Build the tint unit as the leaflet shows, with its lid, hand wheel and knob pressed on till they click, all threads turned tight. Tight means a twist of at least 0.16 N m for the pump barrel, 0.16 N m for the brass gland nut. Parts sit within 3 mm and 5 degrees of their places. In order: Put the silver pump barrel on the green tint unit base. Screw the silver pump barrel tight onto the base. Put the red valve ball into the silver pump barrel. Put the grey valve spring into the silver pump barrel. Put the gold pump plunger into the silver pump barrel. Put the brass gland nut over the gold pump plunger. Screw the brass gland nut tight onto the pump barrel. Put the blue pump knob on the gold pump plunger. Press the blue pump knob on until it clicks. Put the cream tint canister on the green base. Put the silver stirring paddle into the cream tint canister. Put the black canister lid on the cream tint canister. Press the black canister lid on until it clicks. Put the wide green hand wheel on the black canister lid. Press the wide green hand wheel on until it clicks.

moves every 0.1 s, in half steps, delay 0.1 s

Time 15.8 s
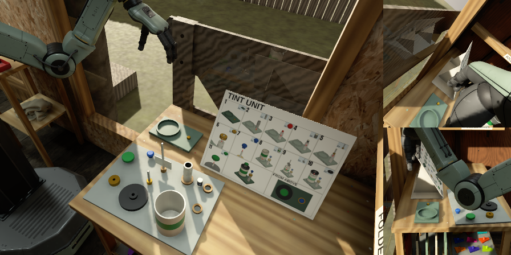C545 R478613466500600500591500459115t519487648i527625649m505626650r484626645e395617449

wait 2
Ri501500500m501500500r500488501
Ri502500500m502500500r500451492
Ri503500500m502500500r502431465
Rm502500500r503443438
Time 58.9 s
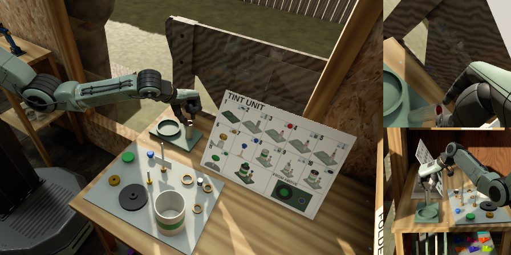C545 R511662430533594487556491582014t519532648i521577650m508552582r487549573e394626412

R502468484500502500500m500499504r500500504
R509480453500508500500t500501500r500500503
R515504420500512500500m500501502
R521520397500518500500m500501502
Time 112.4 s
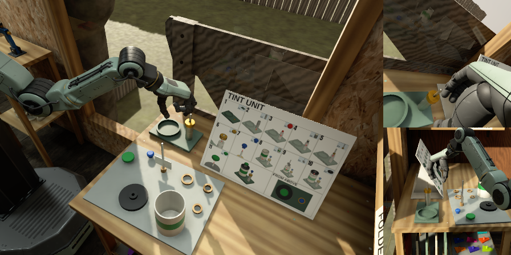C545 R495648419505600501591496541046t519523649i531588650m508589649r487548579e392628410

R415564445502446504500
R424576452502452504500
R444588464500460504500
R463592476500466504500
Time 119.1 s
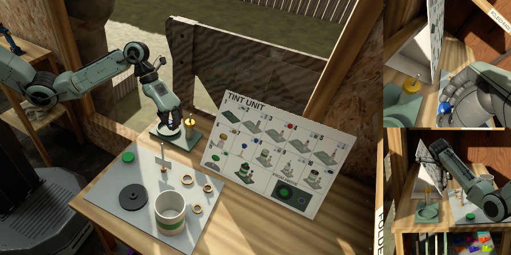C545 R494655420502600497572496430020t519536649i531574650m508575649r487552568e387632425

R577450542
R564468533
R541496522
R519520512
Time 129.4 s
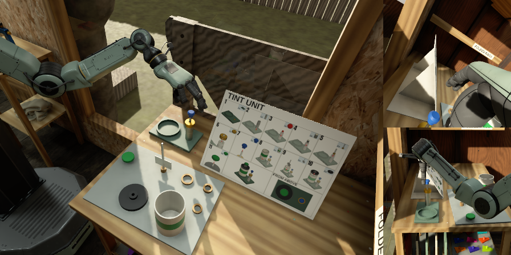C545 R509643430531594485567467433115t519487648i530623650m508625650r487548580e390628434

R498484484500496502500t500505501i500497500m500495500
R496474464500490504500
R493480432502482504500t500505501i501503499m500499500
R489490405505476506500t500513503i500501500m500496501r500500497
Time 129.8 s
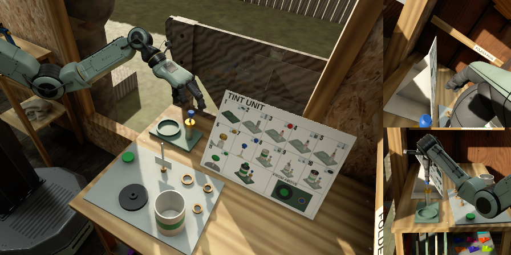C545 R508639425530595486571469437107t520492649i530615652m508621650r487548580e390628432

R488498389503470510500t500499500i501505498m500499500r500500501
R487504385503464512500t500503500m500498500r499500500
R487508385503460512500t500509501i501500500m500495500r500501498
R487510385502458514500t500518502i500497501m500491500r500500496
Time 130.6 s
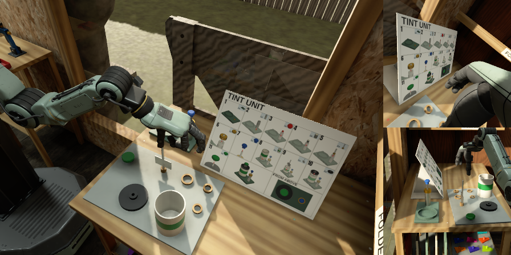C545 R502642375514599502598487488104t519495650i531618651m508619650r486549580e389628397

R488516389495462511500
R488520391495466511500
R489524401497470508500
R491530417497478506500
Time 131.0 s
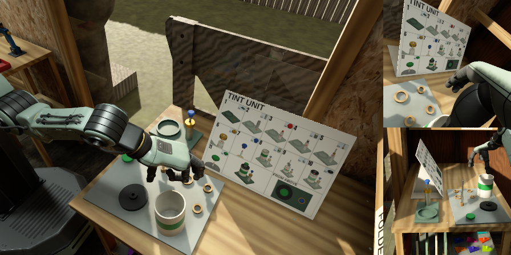C545 R499646351504600502598496517108t519493649i531619650m508619650r486549580e394617380

R492536447496486502500
R495534474498492500500
R499520492498498500500
R500504500498500500500
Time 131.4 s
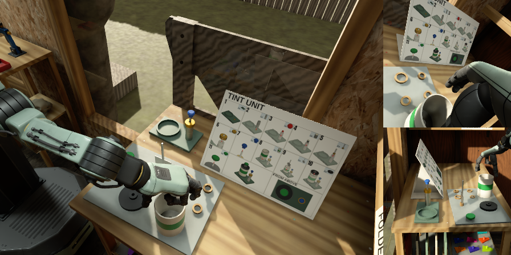C545 R497654340502600501596498527108t519493649i531619650m508619650r486549580e396609371

R500500502
hold
hold
R502520500
R502540500
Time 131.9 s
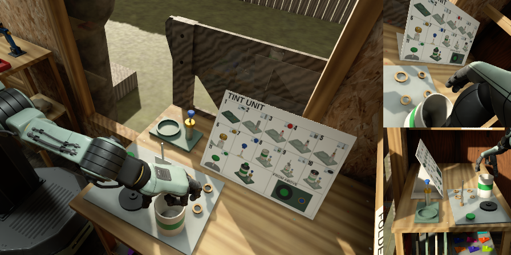C545 R497654340502600500596498527108t519493649i531619650m508619650r486549580e396609371

R500544500
R500536500
R500520500
R500506500
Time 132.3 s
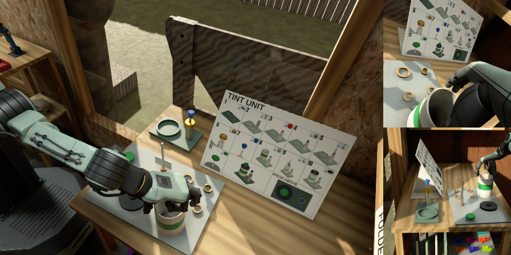C545 R498661340501600501596498527108t519493649i531619650m508619650r486549580e395610371

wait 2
Rt500502500i500497500m500497500
Rt500503500i500496500m500496500
Rt500503500i500496500m500496500
Rt500503500i500496500m500496500
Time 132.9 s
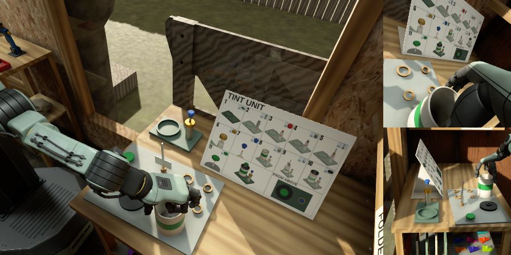C545 R498663340502600500596498527103t519495649i531616650m508617650r486549580e395610371

Ri500496500m500496500
Rt500502500i500496500m500496500
Rt500502500i500496500m500495500
Ri500496500m500495500
Rt500502500i500496500m500495500
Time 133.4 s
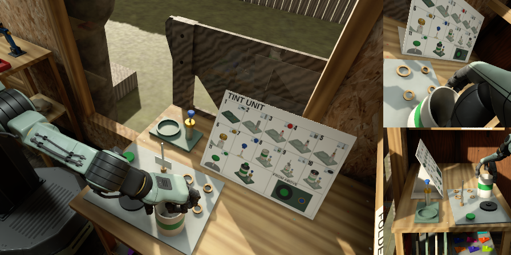C545 R498663340502600500596498527091t520499649i531609650m508609650r486549580e395610371

Ri500496500m500495500
Rt500502500i500496500m500495500
Ri500496500m500495500
Rt500499500i500496500m500500499
Rt500498500i500501500m500500499
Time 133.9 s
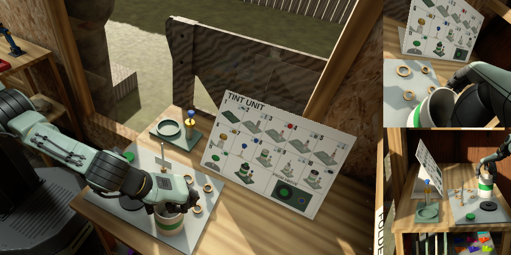C545 R498663340502600500596498527084t520500649i531603650m508603650r486549580e395610371

Rt500506500i500499500m500497499r500500499
Rt500513501i500494500m500493500r500500496
Rt500518501i499491500m500491499
Rm500491499r500500496
Rt501517501i499491500m500490499r500500497
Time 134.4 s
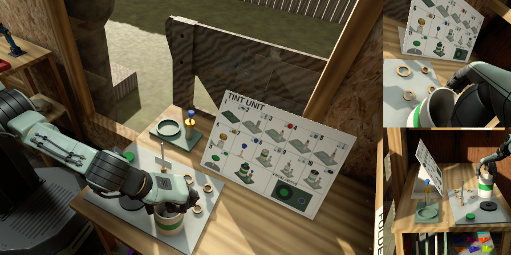C545 R498663340502600500596498527081t519502649i531602650m508602650r486549577e395610371

Rt501517500r500500497
Rr500501497
Rr500501497
hold
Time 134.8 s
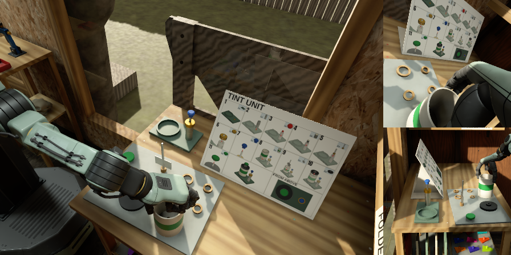C545 R498663340502600500596498527081t520502649i530601650m508601650r486549572e395610371

R500488500r500501497
R500464500
R500434502500498500500
R498410504500494500500r500501498
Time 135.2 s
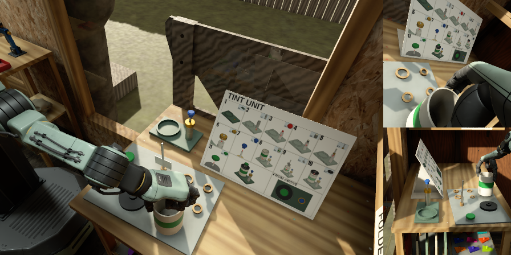C545 R498658340502600500596498527081t520502649i530601650m508601650r486550569e395610371

R499396512500492500500
R498388522500492500500
R497392543500490502500
R495404565500488502500
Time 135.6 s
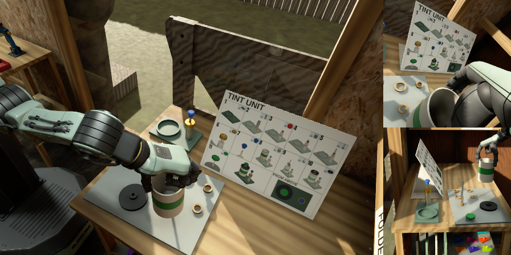C545 R497635344502600500595498532081t520502649i530601650m508601650r486551567e398606370

R494424587502486502500
R493446603502486502500
R493466616500486502500
R491482620500486502500
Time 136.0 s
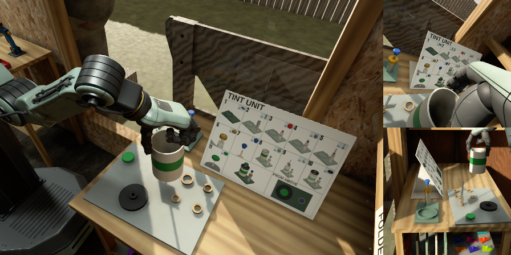C545 R496621361502600500591498541081t520502649i530601650m508601650r486551567e402605377

R491492620502484502500
R491502622502484502500
R491508620502486500500
R491514620502486500500
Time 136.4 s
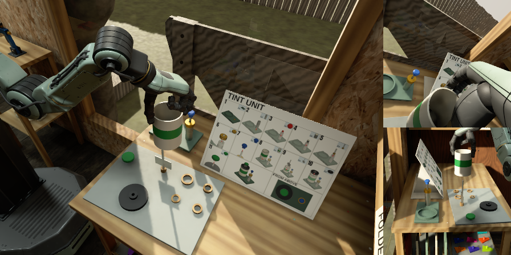C545 R494619391502600500586499552081t520502649i530601650m508601650r486551567e403611389

R491518618500484500500
R491524616500484502500
R490532614502486502500
R492540610502488500500
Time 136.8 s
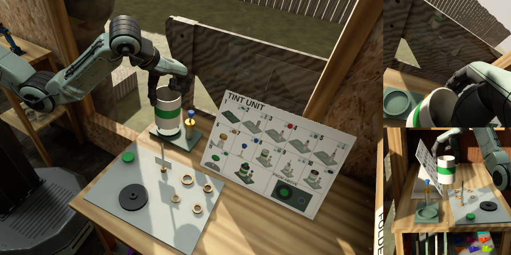C545 R492624417501600500579499561081t520502649i530601650m508601650r486551567e402616402

R491554602502488500500
R492570591500488500500
R494584571500490500500
R495594547502492500500
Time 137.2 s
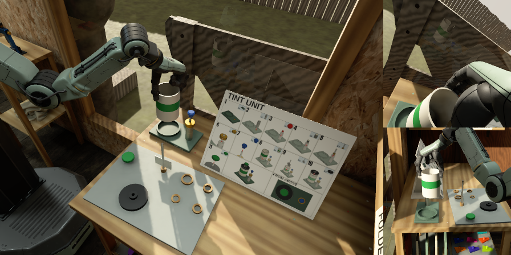C545 R490637439501600500573499568081t520502649i530601650m508601650r486551567e398623414

R497590525502494500500
R499572508502496498500
R500544500
R500518498500498500500
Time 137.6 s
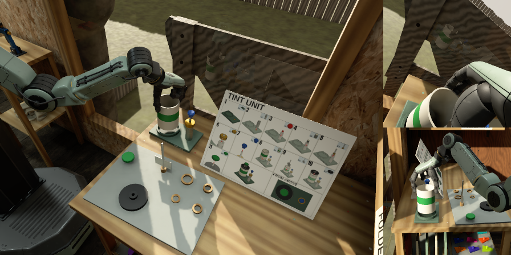C545 R490656444501600501570499571081t520502649i530601650m508601650r486551567e392628416

hold
hold
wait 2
R498506498500500498500
R498514498
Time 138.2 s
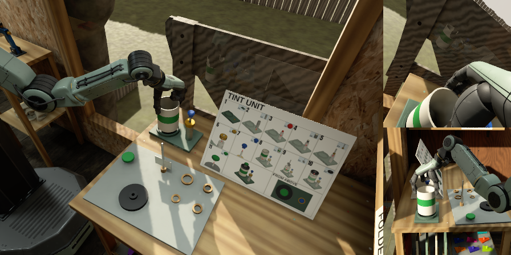C545 R490657444501600501570499572081t520502649i530601650m508601650r486551567e391629416

R498516500500500498500
R500514500
R500514500
R500512500
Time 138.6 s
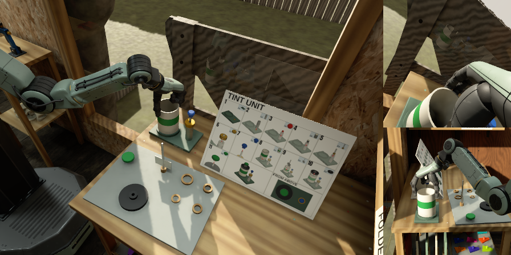C545 R490660443502600501570498572081t520502649i530601650m508601650r486551567e389630416

R500506500
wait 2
Rt500509501i500496500m500496500
Rt501500500i500500501m500499500
Rt500499500i500501500m500501500
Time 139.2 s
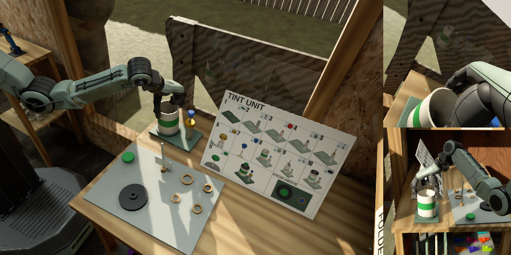C545 R490661443502600501570498572082t520500649i531602651m508601650r486551567e389631416

R500502500
Rt499500500i500501499m500501500
Ri500502500m500501500
Rt500496500i500505500m500505500r500500501
R500496500t500491500i500512500m500512500r500498506
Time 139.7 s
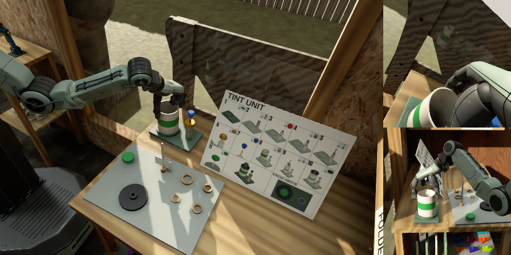C545 R490662443502600501570498572086t519499649i531604650m508603650r486551567e389631416

R500476500i500512500m500514500r500497508
R500456500t500497500r500498508
R500450500r500499506
R498456500t500502501r500500504
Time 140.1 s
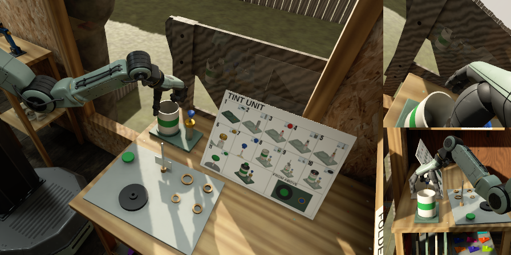C545 R490655443503600501570498572108t519490648i531617650m508617650r486548576e390630416

R500474500t500503500
R500492500t500503500r500500501
hold
hold
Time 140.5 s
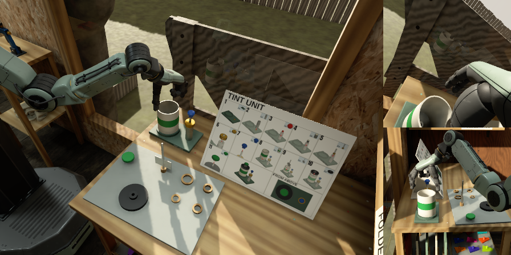C545 R490651443502600501570498572104t519494649i531617650m508618650r486548579e392628416

hold
Ri499501500m500499500
Rt500498500i497503500m499483498
Rt500496499i493505499m498451480
Rt500494499i491506498m499444458
Rt500495499i492504498m501460446
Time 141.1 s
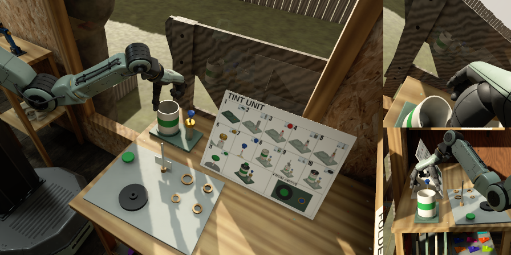C545 R490651443502600501570498572090t519491648i525622650m506579637r486548579e392628416

Ri496502499
Rm501496484
Rm500499495
hold
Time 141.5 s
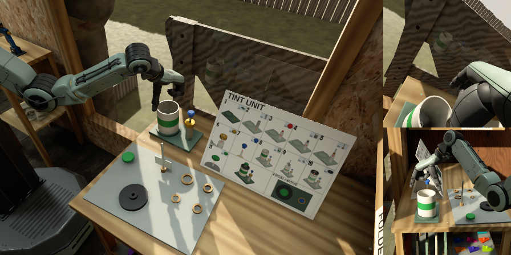C545 R490651443502600501570498572082t519487648i520625648m508553590r486548579e392628416

R500500498t500505501i500493502m500500499
R500496482t500509501i500489502
R500494464500498500500t500511501i500488501
R498490442502496500500t500510500i500489500
R498488424502494500500t500510500i500490500
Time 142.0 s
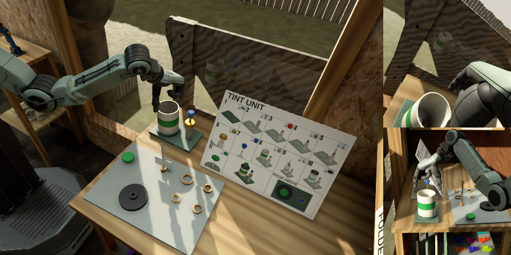C545 R490650440502600501569498572068t519497649i520613650m508553589r486548579e392628414

R498486414502492500500t500510500i500490500
R498484410500490500500t500511500i500490500
R498484406500490500500t500511500i500490500
R498486406502490500500t500510500i500490500
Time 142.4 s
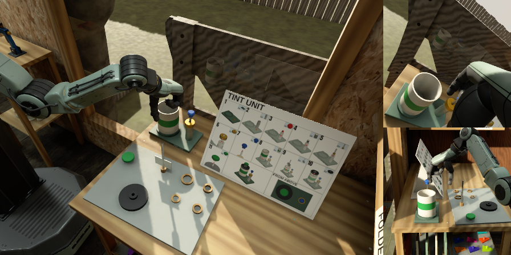C545 R489647421503600502565496576048t519510649i520600650m508553589r486548579e394625405

R498488408502490500500t500509500i500489500
R498488410500492500500t500509500i500489500
R497492420500494500500t500510500i500489500
R498498432500494500500t500510500i500494500
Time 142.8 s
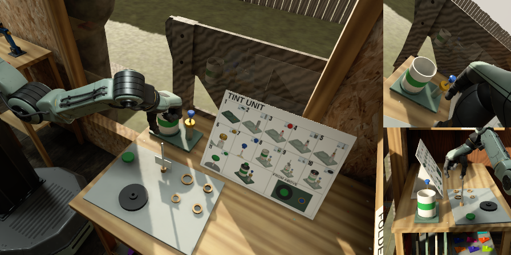C545 R489644403503600504559495580031t519520649i520589650m508553589r486548579e396620393

R499508454t500510500i500494500
R499516476t501503499i501494499
R501514490500500500500t502518495i504477494m500500497r500500498
Rt500502500i500499500m500500501r500500501
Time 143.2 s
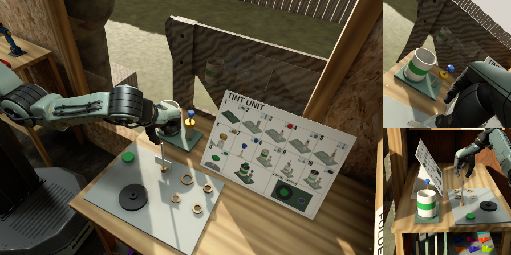C545 R488646390503600504557495582013t519533649i520578650m508553589r486548579e397617387

Rt500505499i500497499m500499500r500501500
Rt499494502i498510503m500500502r500500501
hold
hold
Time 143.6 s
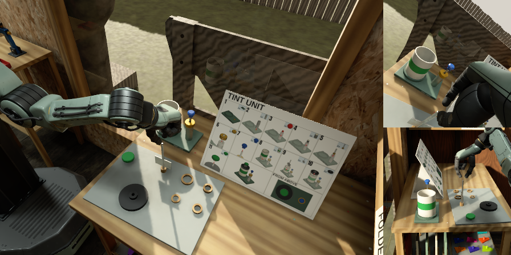C545 R488646389503600504557495582004t520539647i521571649m508552589r486549579e397617387

R498516500
R498534500i500501500
R500544500
R502546500
